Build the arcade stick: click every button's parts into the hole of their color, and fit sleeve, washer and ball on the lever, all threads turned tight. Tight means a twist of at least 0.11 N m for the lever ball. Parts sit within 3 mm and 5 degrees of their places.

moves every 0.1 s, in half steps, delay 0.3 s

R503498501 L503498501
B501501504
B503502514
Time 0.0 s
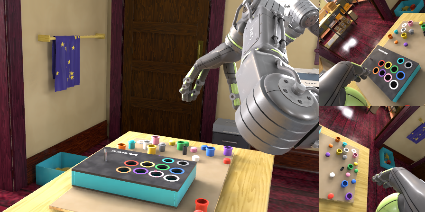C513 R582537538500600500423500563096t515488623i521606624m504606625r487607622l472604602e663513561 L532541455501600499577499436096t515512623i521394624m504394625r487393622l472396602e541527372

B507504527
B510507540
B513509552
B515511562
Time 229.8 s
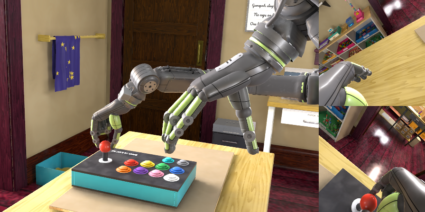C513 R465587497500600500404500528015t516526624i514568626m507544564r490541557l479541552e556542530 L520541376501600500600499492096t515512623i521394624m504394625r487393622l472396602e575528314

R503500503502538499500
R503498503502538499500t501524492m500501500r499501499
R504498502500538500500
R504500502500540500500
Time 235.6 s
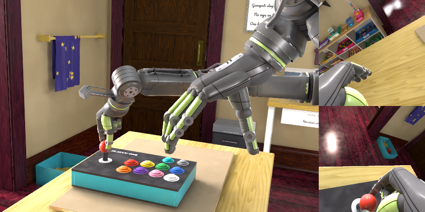C513 R465586497500600500455500589015t516526624i515568625m506544563r490542556l478542551e548539508 L520542376501600500600499492096t515512623i521394624m504394625r487393622l472396602e575528314

R501500502500486500500t500506499i501494499r500501500
R503500503500458500500t500499500i500501500r500499500
R503500503499428498500t500497500i500503500r500499500
R504500502499414498500t500497500i500504500e529502585
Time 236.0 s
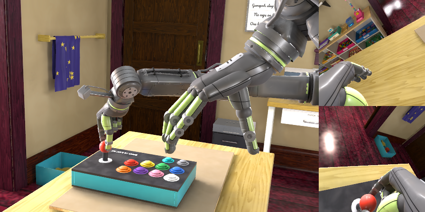C513 R465586497500600500454500589016t515526624i515568625m506544563r490543556l478542551e547539507 L520541376501600500600499492096t515512623i521394624m504394625r487393622l472396602e575527314

R504500502498412501500
R503498500498412501500i500501500
R502494499498410501500t499499500m500499504r500500503l500499501
R502496499498412501500m500499506r500499504l501498505
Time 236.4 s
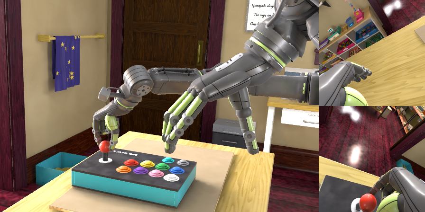C513 R465587497501600500417501556021t516522624i515572625m506544563r490542556l478542551e552540520 L520542376501600500600499492096t515512623i521394624m504394625r487393622l472396602e575528314

R502494499498418504500m500500507r500499507l500499503e513510523
R500494500498448504500t500499500m500500506
Rr500500504l500500502
hold
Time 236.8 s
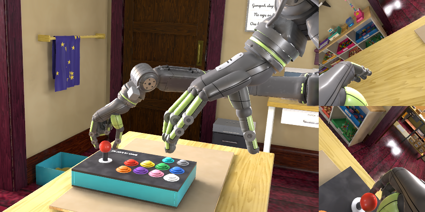C513 R465587497501600501400501496022t515521624i515573625m506543568r490541560l478540554e557543531 L520541376501600500600499492096t515512623i521394624m504394625r487393622l472396602e575528314

Rm500500502r500500502
R503496500500500500500l500500502
hold
Rt500505500i500495500l501499502
Rm500500501
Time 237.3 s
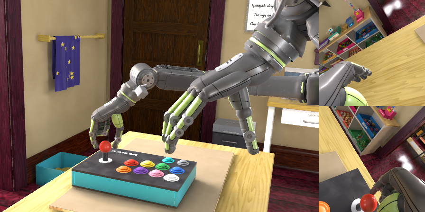C513 R465587497500600500402500481023t515520624i515573625m506543573r490541566l478540557e558543533 L520541376501600500600499492096t515512623i521394624m504394625r487393622l472396602e575528314

Ri500495500
Rt500501500i501500500
Rt501508498i502490498m500501499r500500499
Rt502518495i503481494m500500497r500500497l500500498
Rt502525492i503474491m500500497
Rm500500497r500500497l501500497
R504500502500508500500m500500497r500500497
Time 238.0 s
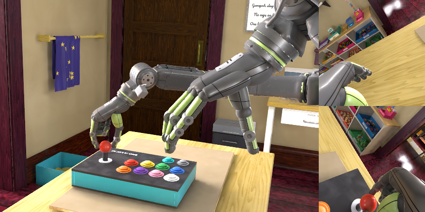C513 R465587497500600500402500481017t515525624i515570626m506543574r490541566l479539559e558543533 L520541376501600500600499492096t515512623i521394624m504394625r487393622l472396602e575528314

R504500502500524500500m500500497l501501498
R504500502500536500500m500500497r499500497l500500498
R504500502500538500500
R503500503500538500500m500500497r500501497l500500498
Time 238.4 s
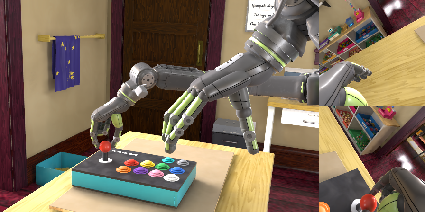C513 R465587497500600500401500483014t515526624i515568625m507543570r491540562l479539556e558543533 L520541376501600500600499492096t515512623i521394624m504394625r487393622l472396602e575528314

R503500503500540500500
R504500502502540499500m500500497r500501498l500501498e488492479
R503500503500540497500
R503500503499540498500
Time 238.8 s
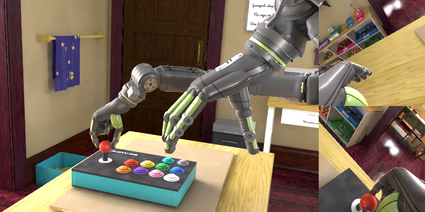C513 R465586497500600500400500510014t516526624i515568625m507543566r490541559l479540554e558543532 L520541376501600500600499492096t515512623i521394624m504394625r487393622l472396602e575528314

R504500502500540500500m500502499r500501499l500501499
R504500502502538499500
R503500503502538499500
R503500503500538500500
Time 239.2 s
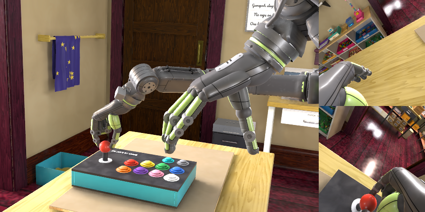C513 R465586497500600500408500538014t516526624i515568625m507543563r490541557l479541552e555541527 L520542376501600500600499492096t515512623i521394624m504394625r487393622l472396602e576527313

R503500503500540500500e483492460
R503500503500540500500
R503500503500540500500
R503500503499534498500
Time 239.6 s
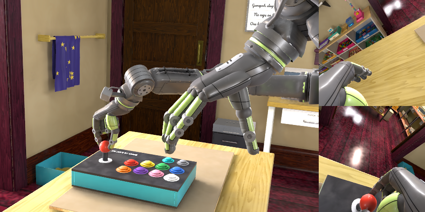C513 R465586497500600500422500563015t515526624i515568625m507545563r490542556l478541551e552541521 L520541376501600500600499492096t515512623i521394624m504394625r487393622l472396602e576527313

R504500502499524498500
R505500503500516500500
R504498502500500500500
hold
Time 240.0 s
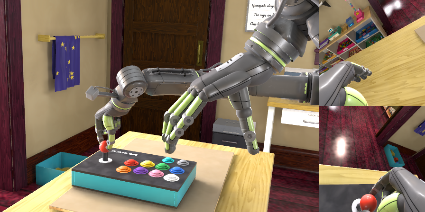C513 R465586497500600500442500582015t514526624i515568625m507545563r490542556l478541551e549539512 L520541376501600500600499492096t515512623i521394624m504394625r487393622l472396602e575528314

hold
hold
Rt506523493i504476492r499501499
hold
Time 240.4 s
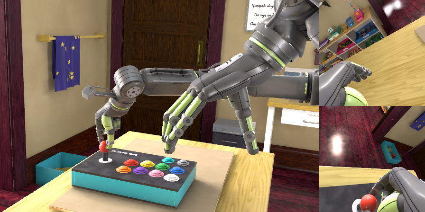C513 R465586497500600500446500584015t512526624i515568625m507545563r490542556l478541551e548539511 L520541376501600500600499492096t515512623i521394624m504394625r487393622l472396602e575528314

R504498502500506500500
R504498502500514500500
R504498502500514500500
R504498502499508498500t507524492
hold
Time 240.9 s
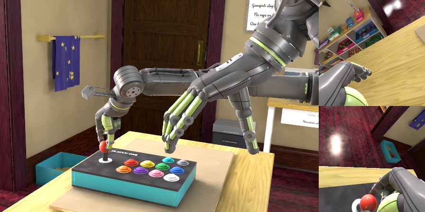C513 R465586497500600500448500586015t513526624i515568625m507545563r490543556l478541551e548539510 L520541376501600500600499492096t515512623i521394624m504394625r487393622l472396602e575528314

Rt509524492
Rt509522493i503479493
Rt504510498i501490498
R504496502t500499500i499500500
Rt499497500i499502500
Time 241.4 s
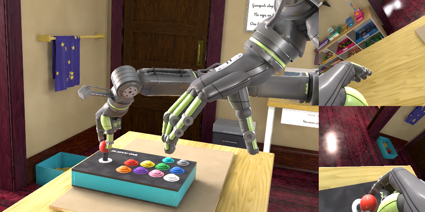C513 R464586497500600500453500588015t512526624i516568625m507545563r490543556l478541551e548539507 L520541376501600500600499492096t515512623i521394624m504394625r487393622l472396602e575528314

R504494502t499496500i499504500
R504484502t501487500i499513500m500499504r500499502l500499502
R503470500t503486500i500516500m500499506r500498506l501498505
R510444512498488501500i500510500m500500506r500499505l500499504
R521416529498472501500t502496500i500503500m500500506
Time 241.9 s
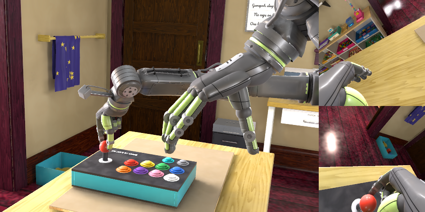C513 R465586497500600500453500588020t511523624i516571625m507545563r490543556l478541551e548539507 L520541376501600500600499492096t515512623i521394624m504394625r487393622l472396602e575528314

R532404551500464500500m500499505r500500502l500500502
R541410562500462500500m499499504r500500502e541462593
R549424571500462500500r500500502l501500502e553470599
R555438579500462500500m500500501r500500502l501500502e560484598
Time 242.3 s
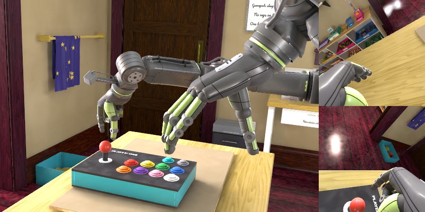C513 R466575499500600499445500584040t514510624i515585625m507545570r490541561l478540555e550535514 L520542375501600500600499492096t515512623i521394624m504394625r487393622l472396602e575528314

R551464574500466500500r500500502e560498585
R542488564500474500500e552508566
R527500540500484500500r500499501l500499501e537508542
R513500515r500499501
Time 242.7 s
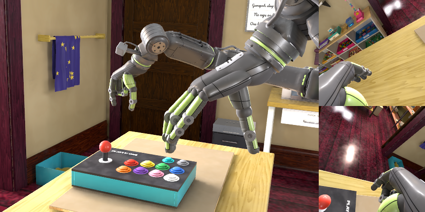C513 R476558514500600500424500565040t515509624i515584625m506544574r490541563l478540558e560529536 L521541376501600500600499492096t515512623i521394624m504394625r487393622l472396602e575528314

hold
Rr500500501
hold
hold
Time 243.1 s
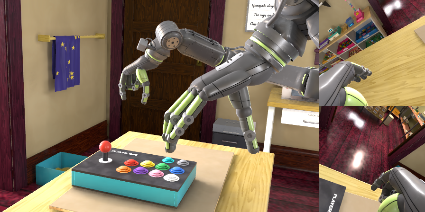C513 R482557524500600500416500554040t514509624i515584625m506544574r490541565l478539559e569530545 L521541376501600500600499492096t515512623i521394624m504394625r487393622l472396602e575528314

hold
hold
R502496499
hold
hold
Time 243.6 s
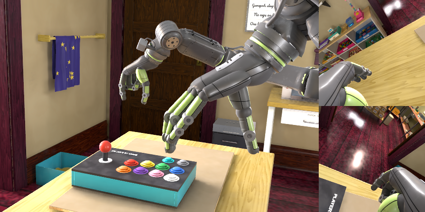C513 R482557523500600500416500555040t514509624i515584625m506544574r490541566l478539559e568529545 L520541376501600500600499492096t515512623i521394624m504394625r487393622l472396602e575528314

R501498502
hold
hold
hold
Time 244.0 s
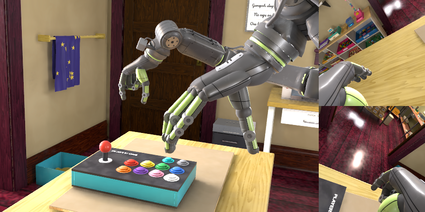C513 R482557523500600500416500555040t514509624i515584625m506544574r490541566l478539559e568529545 L520541376501600500600499492096t515512623i521394624m504394625r487393622l472396602e575528314

hold
hold
hold
R503498500
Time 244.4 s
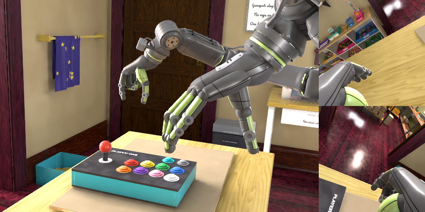C513 R481557523500600500416500555040t514509624i515584625m506544574r490541566l478539559e568529545 L520541376501600500600499492096t515512623i521394624m504394625r487393622l472396602e575528314

hold
hold
hold
hold
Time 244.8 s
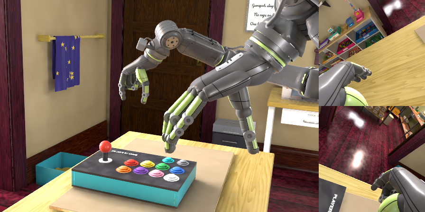C513 R481557523500600500416500555040t514509624i515584625m506544574r490541566l478539559e568529545 L520541376501600500600499492096t515512623i521394624m504394625r487393622l472396602e575528314

done
